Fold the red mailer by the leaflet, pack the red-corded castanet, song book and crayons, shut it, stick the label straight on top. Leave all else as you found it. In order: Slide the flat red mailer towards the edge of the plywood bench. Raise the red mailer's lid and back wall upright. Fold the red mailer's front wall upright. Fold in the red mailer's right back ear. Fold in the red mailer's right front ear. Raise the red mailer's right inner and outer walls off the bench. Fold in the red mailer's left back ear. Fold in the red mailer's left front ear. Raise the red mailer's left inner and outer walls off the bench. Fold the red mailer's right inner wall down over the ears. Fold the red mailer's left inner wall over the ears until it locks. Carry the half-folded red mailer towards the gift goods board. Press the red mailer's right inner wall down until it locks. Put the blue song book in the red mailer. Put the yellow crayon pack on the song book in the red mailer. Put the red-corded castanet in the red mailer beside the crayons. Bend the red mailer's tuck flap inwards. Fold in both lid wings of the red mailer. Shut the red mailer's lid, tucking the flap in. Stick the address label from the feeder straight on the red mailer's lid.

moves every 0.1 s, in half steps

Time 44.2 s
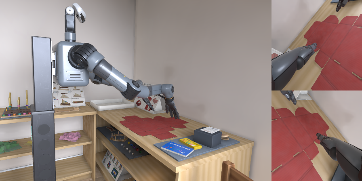C508 R558594568480595477563531572029t561602574i533643597m506652602r478644597e494534495 L516594639470595493407469479028t558397574i533357597m506347601r478359601e419529627

Rt499500500
R499500502
hold
Rt497501500i500498502
Ri500500499
R499500498t499501500 L500502500
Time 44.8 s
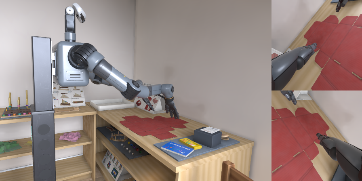C508 R558594568480595477563531572028t558603574i533642598m506652602r478644597e494534495 L516594639470595493407469479028t558397574i533357597m506347601r478359601e419529627

R502516499 L500516500
R502534501 L500534500
R501554502 L501554502
R501564502 L502566501
R500558500 L500558500
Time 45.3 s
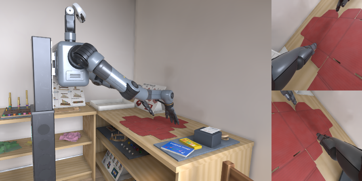C508 R558606568479595477562531572028t559603574i533643596m506652602r478644597e492535499 L516606639469595493407469479028t558397574i533357597m506347601r478359601e422531623

R500542500 L499542498
R500526500 L498528499
R498516499 L498518499
R498510499
R500508500 L498510499
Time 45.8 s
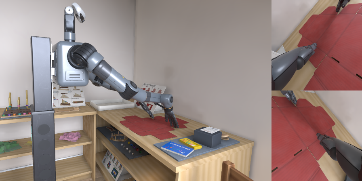C508 R558611568480595477563530572029t559603574i533643596m506654600r478644597e491536502 L516611639471596493407471479029t558397574i533357597m506345599r478359601e423532620

Rm500499501 Lm500502503
Lm500503503
Rm500499501 Lm500502502
R500504500m500499502 L498506499
R495504497 L494506495m500503503
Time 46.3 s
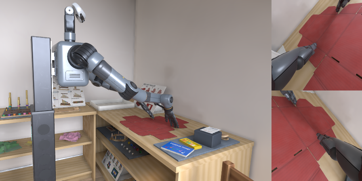C508 R558611568480595478563530572029t559603574i533643596m506654600r478644597e491536501 L516611639472596494407471478029t558397574i533357597m506345599r478358601e423533620

R488504493 L488506493m500504504
R478506488499502502500m500498502 L482506489497504505500
R463504482499506502500 L476506489499508504500m500504505e478504517
R451504475497510503500m500497504 L474504489499512504500m500506507
R441504470497514503500m500497504 L474504491497516505500m500504505
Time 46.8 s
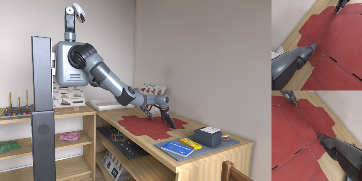C508 R549611564480596479567529568029t559603574i533643596m506655599r478644597e487542492 L512611637472596496406471484029t558397574i533357597m506345599r478358601e417535624

R433504470497516503500m500497504 L475504493497518505500m500505506
R426504470497516503500m500495505 L470506490499516504500m500505506
R424506471497514505500e464526442 L462506486499514504500m500506507
R424506471497512505500m500496504e467520447 L453506483497512505500m500506508
R427506472 L444506481497508505500m500507508
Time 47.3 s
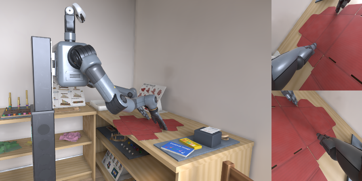C508 R530611557477596482576529559028t559603574i533643596m506654600r478644597e478550476 L503611634472596499404472496029t558397574i533357597m506345600r478358601e408537629

R434506476 L435506480
R443506477497496505500m500496504 L430506477500498506500m500505506
R452506479497492505500 L425506472500492506500m500506506
R461506482497488503500m500496505 L424506471498486507500m500506506
R471506486497484503500 L426506470498484507500m500505506
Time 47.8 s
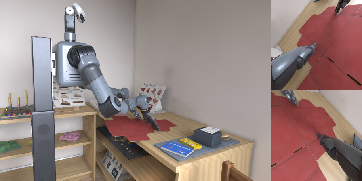C508 R518611552479596481572528564029t559603574i533643596m506654600r478644597e471552466 L485611627472596497405472490028t558397574i533357597m506347601r478358600e389541632

R479506487497484505500 L433506472498484507500m500506506
R484506490497486505500m500495506 L444506475498486507500
R489506491497486503500 L457506475497488505500m500505506e466502500
R494506493495490504500 L467506481499490504500m500507506
R496506495495494506500m500495505 L475506487500494506500m500507507
